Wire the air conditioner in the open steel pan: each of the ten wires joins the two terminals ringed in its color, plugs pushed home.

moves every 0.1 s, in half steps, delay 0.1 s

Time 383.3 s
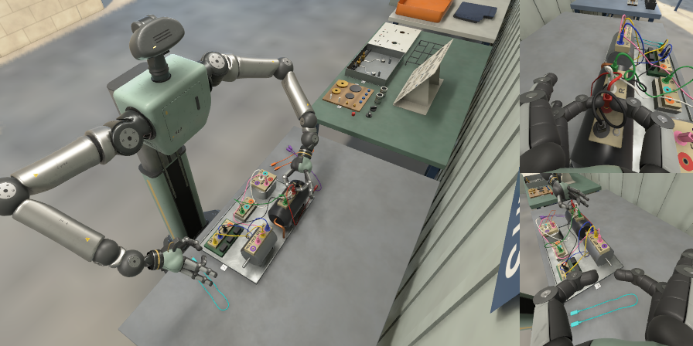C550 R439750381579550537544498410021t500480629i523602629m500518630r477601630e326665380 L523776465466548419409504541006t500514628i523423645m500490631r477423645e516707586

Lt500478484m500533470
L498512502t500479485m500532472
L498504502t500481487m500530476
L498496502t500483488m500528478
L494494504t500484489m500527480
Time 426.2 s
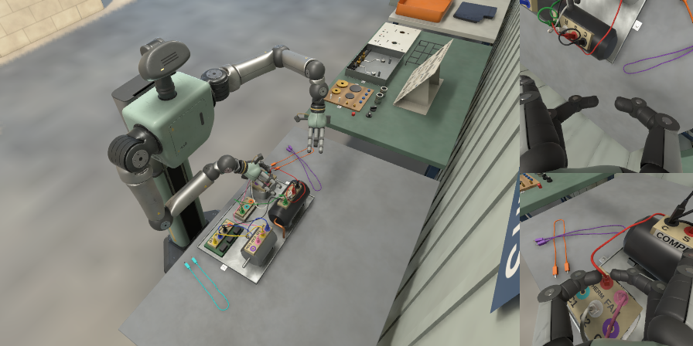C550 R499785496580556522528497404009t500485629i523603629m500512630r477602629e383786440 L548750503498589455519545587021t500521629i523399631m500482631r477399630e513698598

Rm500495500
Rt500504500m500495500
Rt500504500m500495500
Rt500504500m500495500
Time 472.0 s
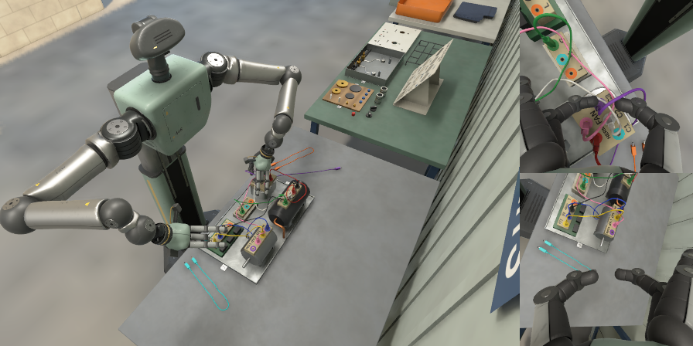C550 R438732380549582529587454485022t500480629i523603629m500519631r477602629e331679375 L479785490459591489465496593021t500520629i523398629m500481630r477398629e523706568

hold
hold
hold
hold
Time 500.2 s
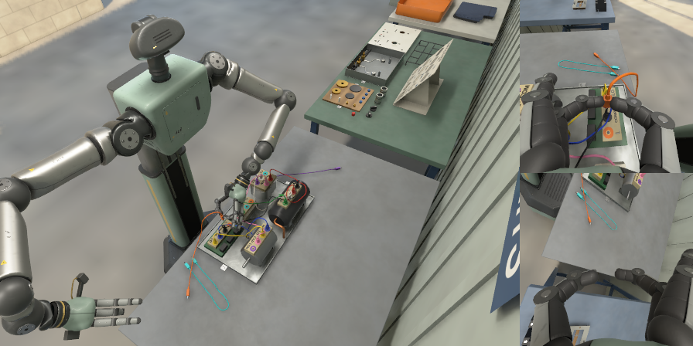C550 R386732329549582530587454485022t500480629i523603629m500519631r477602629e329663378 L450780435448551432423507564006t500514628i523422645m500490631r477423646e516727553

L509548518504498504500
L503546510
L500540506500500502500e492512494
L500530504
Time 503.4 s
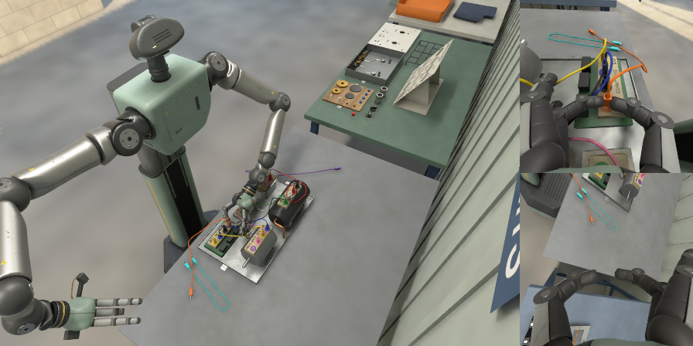C550 R386732329549582530587454485022t500480629i523603629m500519631r477602629e329663378 L454799440446549431422503563006t500514629i523423645m500490631r477423645e511733557

L492496508t500484490m500526481
L492496506t500488493i500501501m500521486r500501501
Lt500487492m500522485r500500501
Lt500486491m500524483
Lm500525482
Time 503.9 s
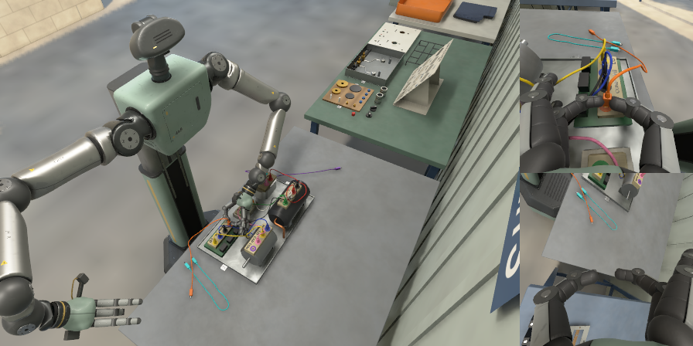C550 R386732329549582530587454485022t500480629i523603629m500519631r477602629e328662378 L454799440447549431422504563006t500513629i523423646m500489632r477423646e511733557

Li500499499
Lt500482487i500498499m500529476r500499499
L496500500t500478483m500534468
L500504498i500499500m500535467
L500512500
L500520500i500501500e497504488
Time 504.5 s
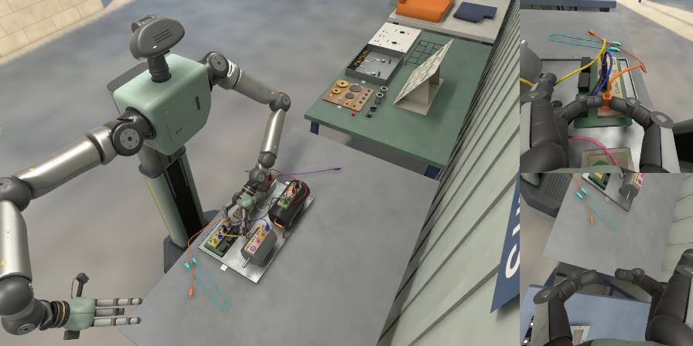C550 R386732329549582529587454485022t500480629i523603629m500519631r477602629e328662378 L454799440446549431422503563006t500513629i523422645m500489632r477422645e511733557

L500526500
L500528500
hold
hold
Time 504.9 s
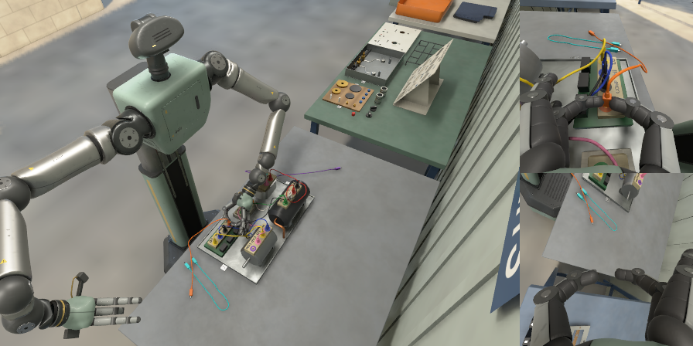C550 R386732329549582529587454485022t500480629i523603629m500519631r477602629e329663378 L454800440446548431422504563006t500513628i523423645m500489631r477422645e511733556

hold
hold
L500512500
L500502500m500535469
L500500500t500483488i500493497m500528478r500494497
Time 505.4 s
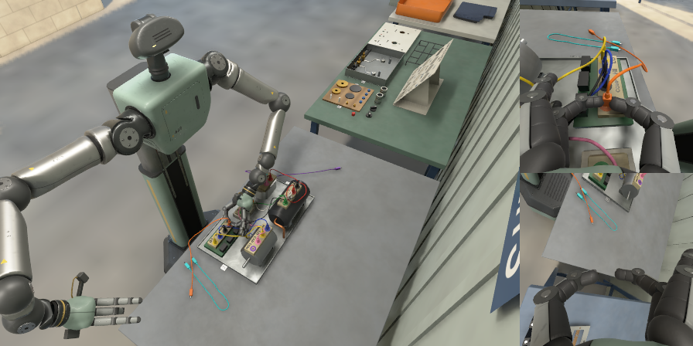C550 R386732329549582529587454485022t500480629i523603629m500519631r477602629e329663378 L454800440446549431422504563006t500513629i523423645m500489631r477422645e511733556

Lt500495496i500486492m500510492r500486492
Lt500503500i500481489m500496499r500479487
Lt500505500m500494499
Lt500505501i500488492m500493500r500487491
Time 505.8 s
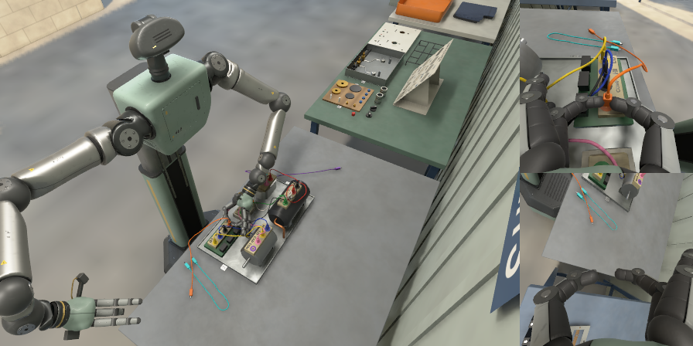C550 R386732329549582529587454485022t500480629i523603629m500519631r477602629e329662378 L454800440446549431422503563009t500515628i523407637m500488630r477407636e511733556

Lt500504501i500493494m500494500r500490491
Lt500501500i500495496r500491492
L500496502
L498478498i500497497
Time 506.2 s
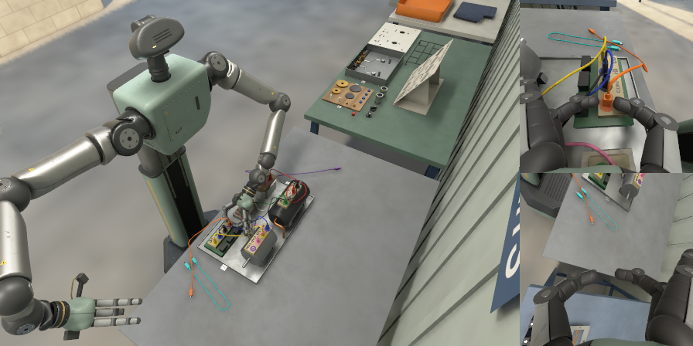C550 R386732329549582530587454485022t500480629i523603629m500519631r477602629e329662378 L454800440446549431422503563019t500518629i523399631m500482630r477395626e511733556

L496462496r500499499
L496470498m500502500r500502502
Lr500503503
L500498502r500504503
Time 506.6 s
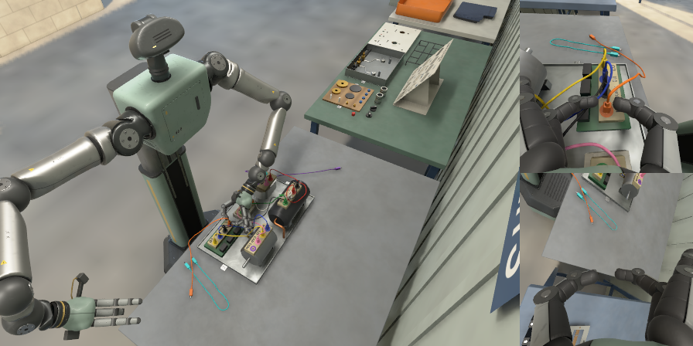C550 R386732329549582530587454485022t500480629i523603629m500519631r477602629e329662378 L453795439446549431422503563019t500518628i523398629m500482630r477394625e512731557

Lt500499500r500503503
Lt500496500m500504500
Lm500504500
Lt500496500m500505500
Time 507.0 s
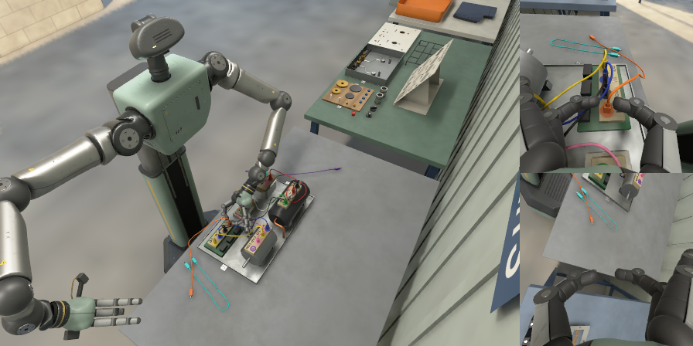C550 R386732329549582530587454485022t500480629i523603629m500519631r477602629e328662378 L453795439446549431422503563016t500517629i523397629m500484630r477397629e512731557

Lt500497500m500505500
Lt500497500m500505500
Lt500497500m500505500
Lt500496500m500505500
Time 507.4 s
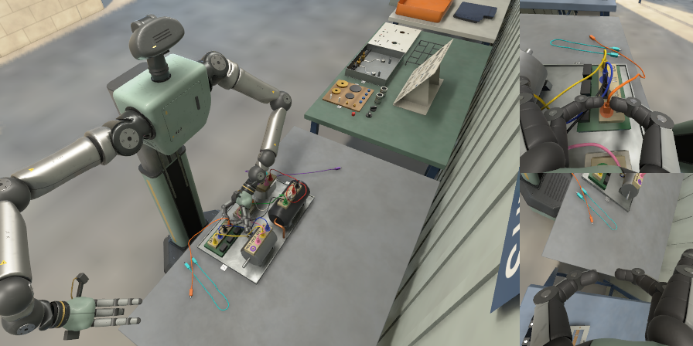C550 R386732329549582530587454485022t500480629i523603629m500519631r477602629e328662378 L453795439446549431422503563005t500513629i523397629m500490630r477397629e512731557

Lt500496500m500505500
Lt500496500m500505500
Lt500495500m500505500
Lt500500499m500506500
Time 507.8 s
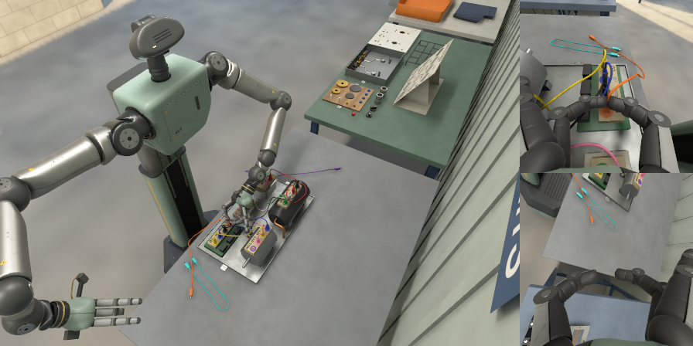C550 R386732329549582530587454485022t500480629i523603629m500519631r477602629e329662378 L453795439446549431422503563000t500510630i523397629m500495632r477397629e512731557

Lt500495497i500501501m500508496
Lt500486490i500505504m500520484r500503503
Lt500478483i500506505m500529471r500506505
Lt500478481i500506505m500530468r500507506
Lt500479483i500506505m500530470r500506505
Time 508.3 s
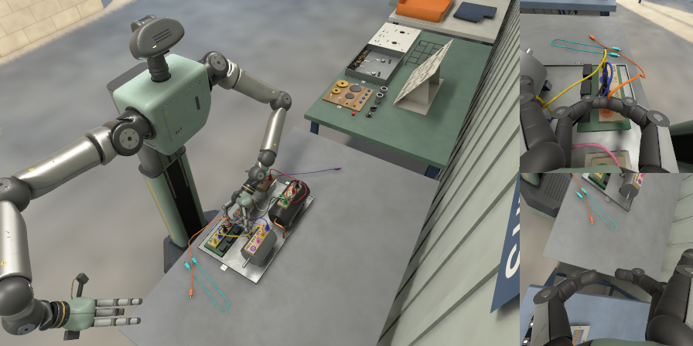C550 R386732329549582530587454485022t500480629i523603629m500519631r477602629e329662378 L453795439446549431422503563000t500508628i523401632m500498630r477400631e512731557

L500502504i500506505r500506505
L500508504i500507505r500507505
L500512504i500507504
L500516504i500507504
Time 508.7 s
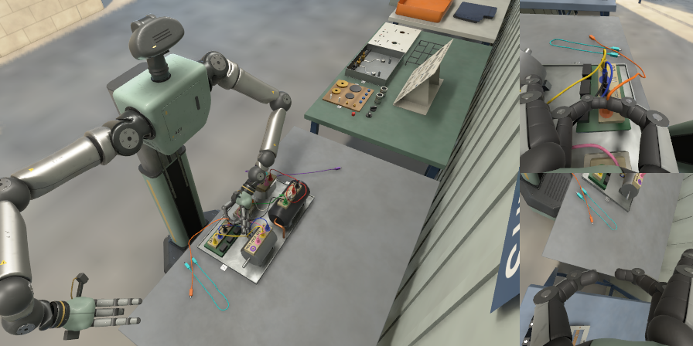C550 R386732329549582529587454485022t500480629i523603629m500519631r477602629e328662378 L453795439446548431422503563000t500508628i523409638m500497630r477409638e512732557

L500522504i500507504r500504502
L502528504i500507504r500504502
L502534506i500507503m500531471r500504502
L502540506i500505502r500505503
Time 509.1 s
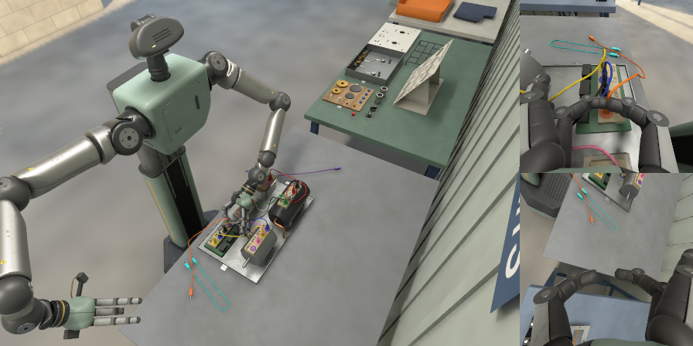C550 R386732329549582529587454485022t500480629i523603629m500519631r477602629e329662378 L453796439446547431423504563000t500507627i523416642m500497629r477413641e511732556

Li500504502r500505503
Lt500480485m500531472
Lr500502501
hold
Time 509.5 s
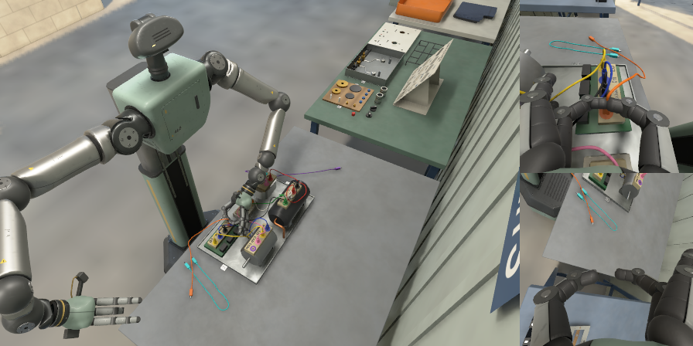C550 R385732329549582529587454485022t500480629i523603629m500519631r477602629e329663378 L453796439445547431423504563000t500507627i523422645m500497628r477418644e511733556

L504538506m500530473
L504522506r500501500e502502498
L504506506e506496500
L502504506t500487491i500494497m500522483r500495497
L502504506t500500498i500484490m500502496r500486492
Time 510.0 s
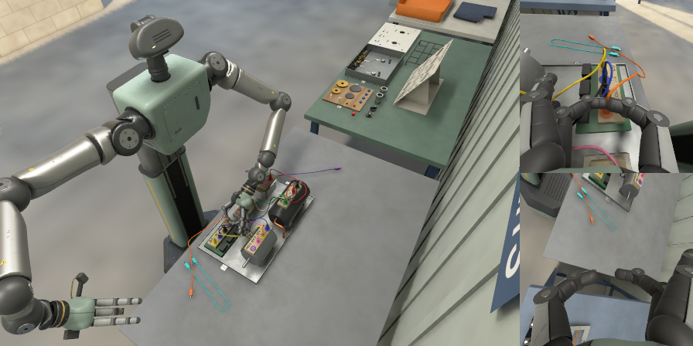C550 R385732329549582530587454485022t500480629i523603629m500519631r477602629e329663378 L453796439446549431423503563000t500508627i523422645m500497629r477420644e512732556

Lt500510502i500482489m500487501r500486492
L500504504t500512502m500484502r500487491
Lt500512502i500490493m500484502r500491493
Lt500511502i500492494m500492501r500496496
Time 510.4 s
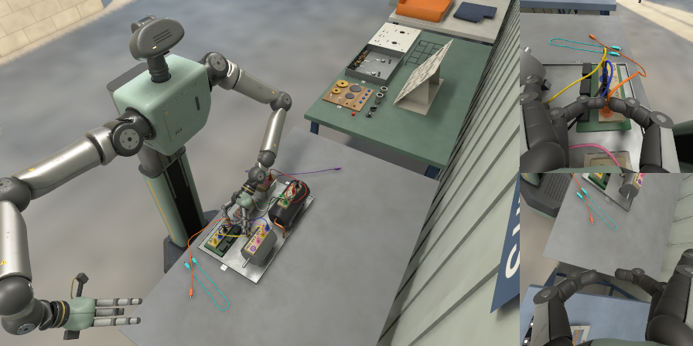C550 R386732329549582529587454485022t500480629i523603629m500519631r477602629e329663378 L453796439446549431422503563007t500513627i523406636m500489629r477405636e512732556

Lt500509502i500494495m500498500r500496496
R500500506 L498496502t500502501r500496497
R505512514496500502500e488496509 L500480504
R511526523492500504500 L504462508t500498500i500499499
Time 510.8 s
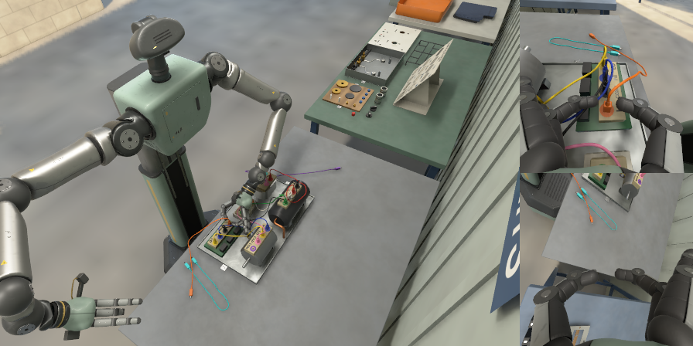C550 R386732329549582530587454485022t500480629i523603629m500519631r477602629e328663378 L453796439446549431422503563024t500523629i523398630m500481630r477404635e512732556

R518534531490502505500 L515454521r500496496
R522542537488502507500 L526452535r500496496
R529556544480502509500 L532450542
R537572554473502514500 L539444550
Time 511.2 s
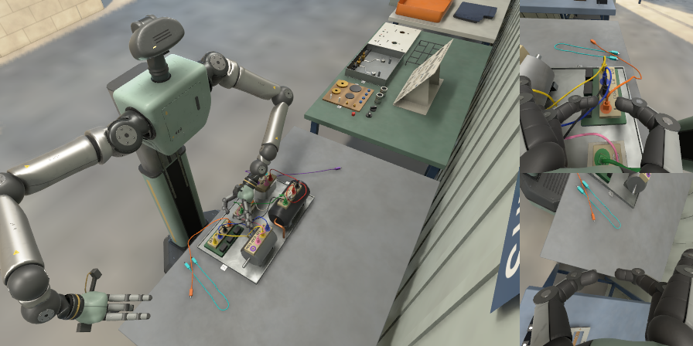C550 R390741335545587522589457488022t500480629i523603629m500519631r477602629e320662385 L457786444446549431422503563022t500521629i523398629m500481630r477402633e515725565

R544588564465502516500 L547432559
R546594567461504518500 L554420563e512428571
R548594569459504520500 L556416561e506426572
R544590566459504520500 L551422555500500502500e500430564
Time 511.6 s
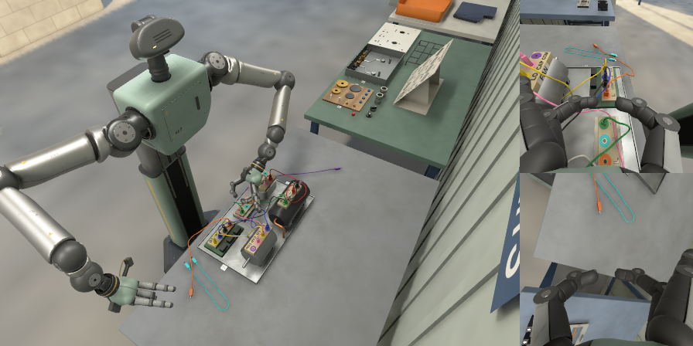C550 R398758346535594501594465495022t500480629i523603629m500519631r477602629e318662387 L466773455447549431422504563022t500521629i523398629m500481630r477402633e517714576

R539584560461504520500 L553444553e491444559
R538586562463504520500 L559462557
R539586560465504520500 L570476566
R537586560467504520500 L583480577
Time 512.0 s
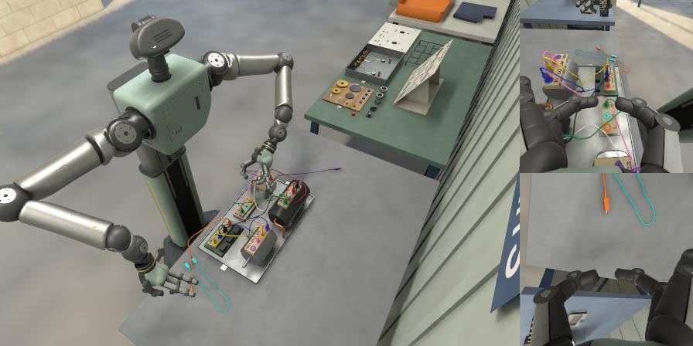C550 R407778359521594473598479501022t500480629i523603629m500519631r477602629e326674378 L478760467446549431422503563022t500521629i523398629m500481630r477402633e515701590

R537582556471502516500 L591482585
R533574550477502511500 L593484587
R524562541484500509500 L593484589
R518546527490500507500 L593482587
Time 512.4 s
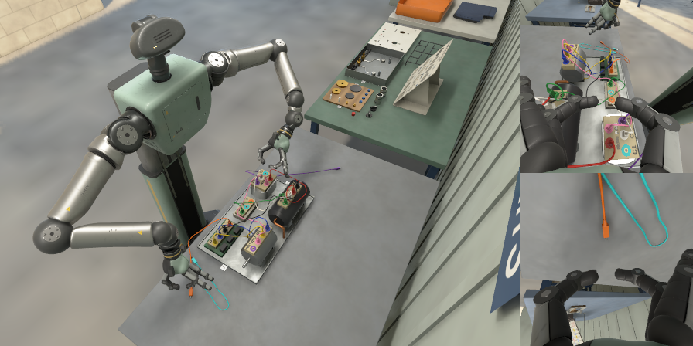C550 R415795370510588454599490502022t500480629i523603629m500519631r477602629e346701370 L497756485446549431422503563022t500521629i523398629m500481630r477402633e508692603

R507524514 L589482585
R500508504 L585484581
L576486572
L566488560
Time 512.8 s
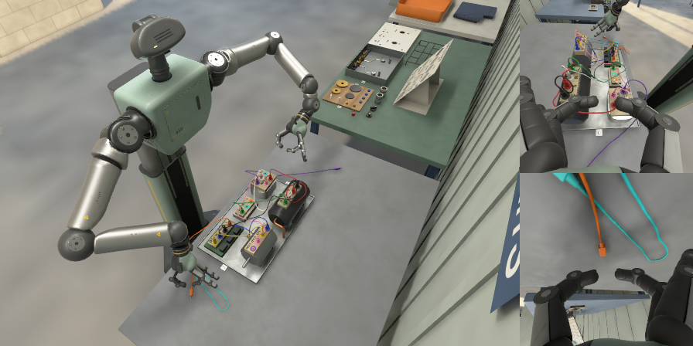C550 R418801373508586450600492503022t500480629i523603629m500519631r477602629e354711371 L518752506446548431422503563022t500521629i523398629m500481630r477402633e504687608

L549490545
L536492532
L517496517
hold
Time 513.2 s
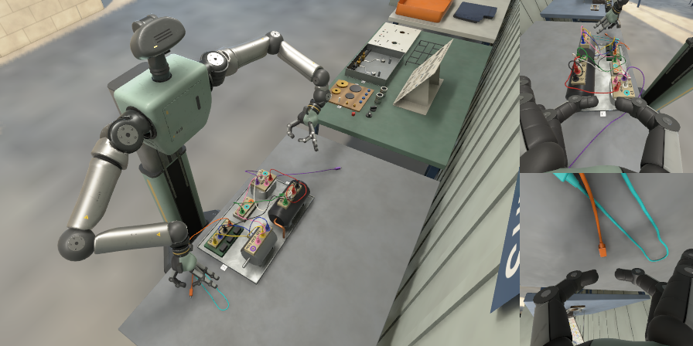C550 R418801373508587451600493503022t500480629i523603629m500519631r477602629e354711371 L529750515446548431422503563022t500521629i523398629m500481630r477402633e506687606

hold
hold
hold
hold
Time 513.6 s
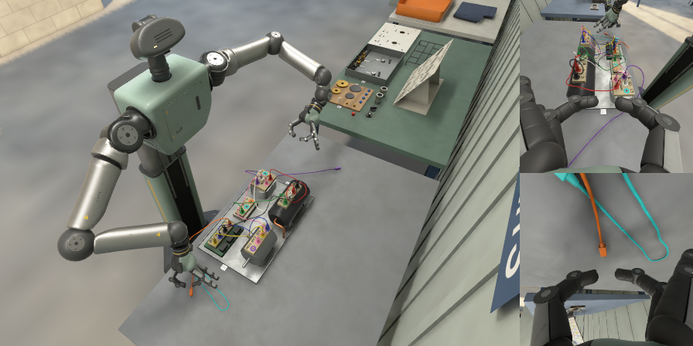C550 R417801373508587451600493503022t500480629i523603629m500519631r477602629e354711371 L529750515446549431422503563022t500521629i523398629m500481630r477402633e506687606

R498500498 L496500500
R496500496
R496500498 L496500500
hold
hold
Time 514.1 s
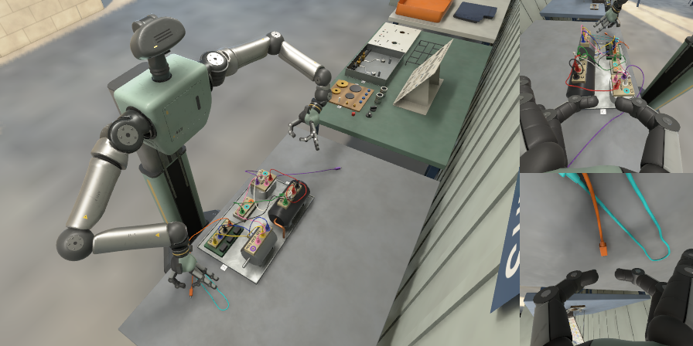C550 R417801373508587451600493503022t500480629i523603629m500519631r477602629e353710371 L528750515446549431422503563022t500521629i523398629m500481630r477402633e506687606

hold
R498508500
R498518500
R498526498
R500530498
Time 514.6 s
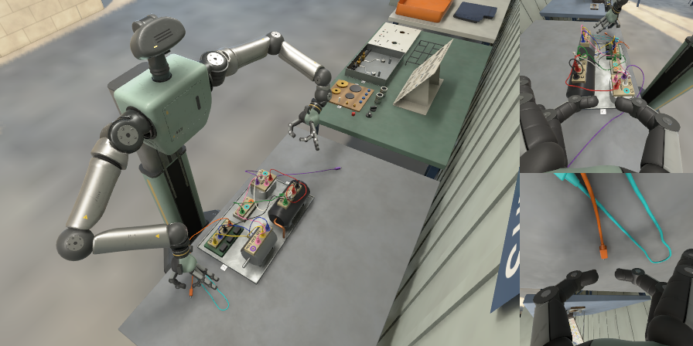C550 R417803373508587451600493503022t500480629i523603629m500519631r477602629e353711371 L528750515446549431422503563022t500521629i523398629m500481630r477402633e506687606

R498532500
R498528500498498498500
R500522500 L498498500
R498518500
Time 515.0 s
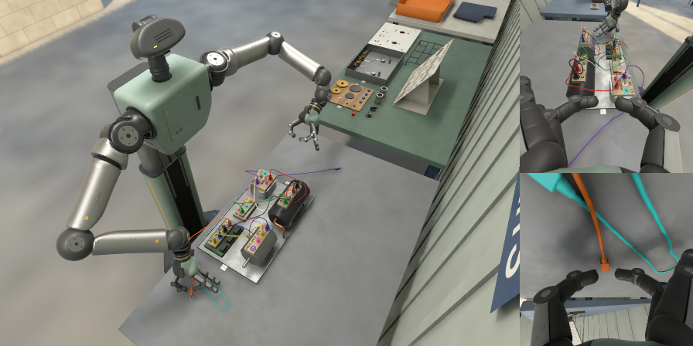C550 R417811372508586450600493503022t500480629i523603629m500519631r477602629e352712372 L528750515446549431422503563022t500521629i523398629m500481630r477402633e506687606

R498514502
R498510502
hold
R500506502502500500500
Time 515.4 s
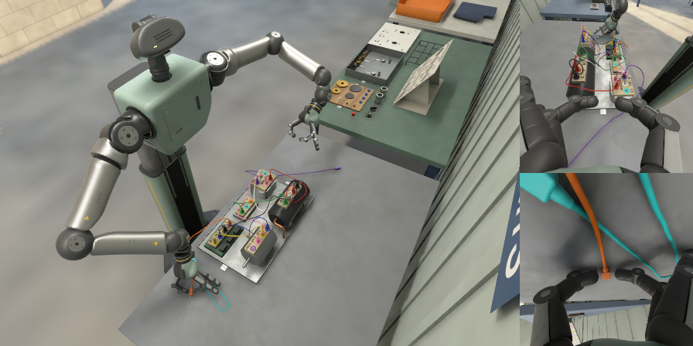C550 R417813372508586450600493504021t500480628i523603629m500519631r477602629e351712372 L528750515446549431422503563022t500521629i523398629m500481630r477402633e506687606

R500504502t500503501m500496500
Rt500504501m500495499
Rm500495499
Rm500495500
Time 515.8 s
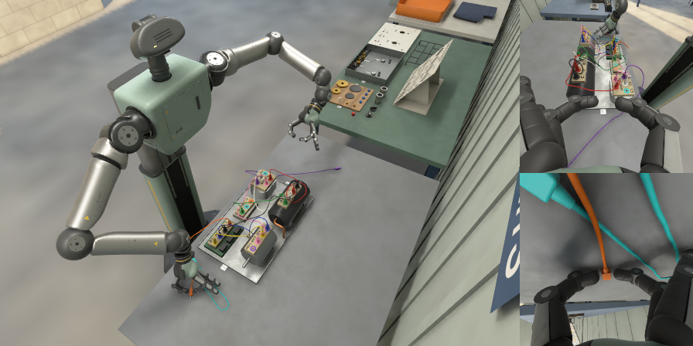C550 R417813372508586450600493504017t500482628i523603629m500517631r477602629e352712372 L528750515446549431422503563022t500521629i523398629m500481630r477402633e506687606

Rt500502501m500495500
Rm500495500
Rt500500501m500499500
Ri500499501m500498498
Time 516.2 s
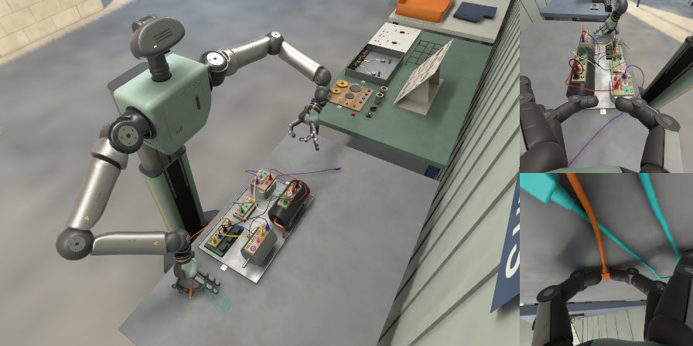C550 R417813372508586450600493504009t500485628i523603629m500512631r477602629e351712372 L528750515446549431422503563022t500521629i523398629m500481630r477402633e506687606

Rt500501500i500496504m500495497r500496503
Ri500493506m500495497r500493506
Rt500502500i500492506m500495498
Ri500493506r500494505
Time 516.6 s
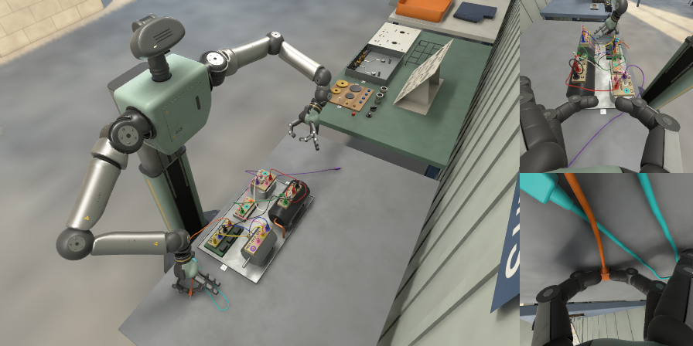C550 R418813373508586450600492504009t500485628i523601631m500511630r477598633e351712372 L528750515446549431422503563022t500521629i523398629m500481630r477402633e506687606

Rr500495504
Ri500494505r500496503
R496504500t500503499i500492506
R496494500t500506497m500491495
